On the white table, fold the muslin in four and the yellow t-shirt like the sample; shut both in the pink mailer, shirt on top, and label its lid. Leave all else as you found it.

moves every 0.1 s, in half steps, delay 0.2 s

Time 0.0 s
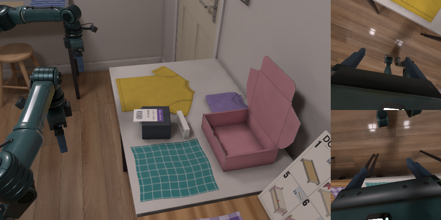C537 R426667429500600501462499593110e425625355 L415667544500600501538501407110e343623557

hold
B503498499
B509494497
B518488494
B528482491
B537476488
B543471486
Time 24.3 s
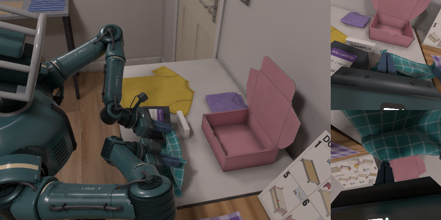C537 R519680419587544521477500597001e500628345 L512680459587545520523500403002e457623514

R496506499501500494500 L496504497501500494500
R488512498501500494500 L490514498501500494500
R486514498501500494500 L488516498503500494500
R486516498501500492500 L486516498503500492500
R484518497501500492500 L484518497501500492500
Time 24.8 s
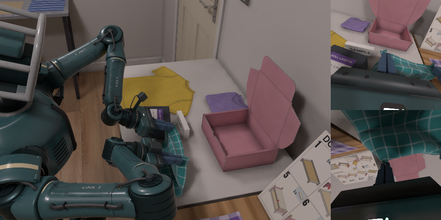C537 R519679420590538522477499597001e500629346 L513680459590538521523500403002e458625514

R483520495501500492500e504506527 L482520497501500492500e517516485
R483520495504500490500e502496535 L483520495502500490500
R482520497504500490500e500484547 L481522495502500490500
R480522497501500492500e497480556 L480524497501498492500
R481520495501500492500e494482558 L480522497501498492500
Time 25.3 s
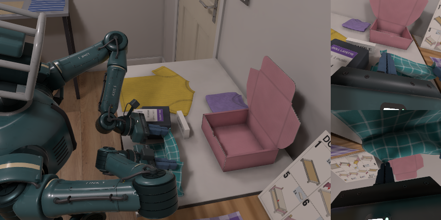C537 R515685419593530523477499597001e501630355 L509685458593530521522500403002e463630510

R481522495501500494500e496494550 L479522494503500494500
R481520495501500494500e494502550 L479520494503500494500
R481520495501500494500e497504544 L480520497501500494500
R482518497e493510541 L482518497
R482518497501500496500e496512536 L483518495501500496500
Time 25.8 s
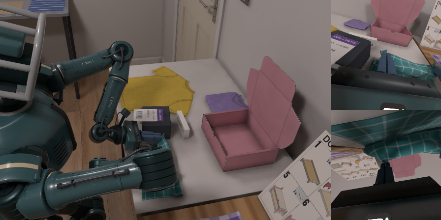C537 R510690418594524523476500597001e500628369 L503690457595524522523500403002e467637505

R484516497501500496500e494516534 L485516495
R487514496501500496500e495516528 L486514498501500496500
R488510498e490502533 L488510498501500496500
R490508498500500498500e485488542 L490510498
R496504499e487490530
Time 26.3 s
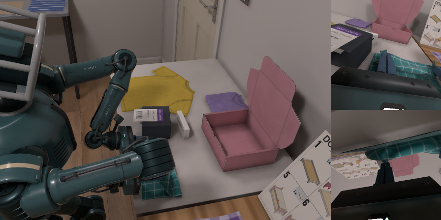C537 R505695417595520523476500597001e499631378 L499694456595520522523500403002e469642502

Re494498511
hold
L500500500
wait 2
R499502496e497498506 L498502502e506490487
R497502493e494494511 L495504503e510478475
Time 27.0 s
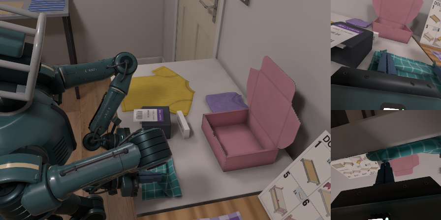C537 R505695417595519523476500597001e497629381 L498695456595520522523500403002e469643501

R497504493500502500500e493492515 L493504503e512470467
R497506491500502502500e494494513 L493506505e510468465
R495506491e494494513 L491506505e513470462
R493506493e493496515 L491506505502498502500e510476463
R493508493498502502500e493498517 L489508504e507484469
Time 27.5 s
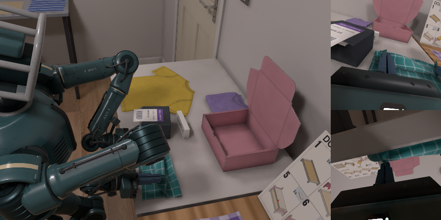C537 R504696415595520523477500597001e496628384 L497696457596520522522500403002e471637495

R493508493497502504500e491498515 L489508504499498504500e504488474
R491508492e491498517 L489510502e506494479
R491508492e491500517 L489510502e508498479
R491508492498502502500e491500517 L489508504502496502500e506498479
R493508493e491498515 L489506502501498504500e505496481
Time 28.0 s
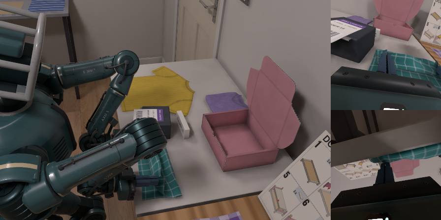C537 R501698414595522523476499597002e494627390 L494699457595522521522499402002e474633485

R495508493498502502500e496500512 L491506503e503496484
R495506493 L493508503502498502500e502502486
R497504493498502502500
hold
hold
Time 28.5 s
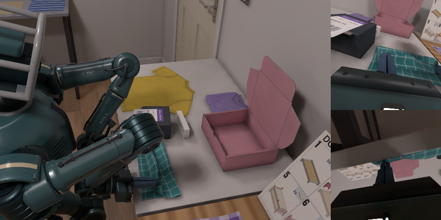C537 R499700414594523523476499597002e492628392 L492700456595523522522500403002e474632481

hold
R503498496 L501496506
R503494496498502498500 L505492507502498498500
R505492495 L507490505
R507494495499504496500 L509490506503496496500e499498516
R507494497 L513494508e496506522
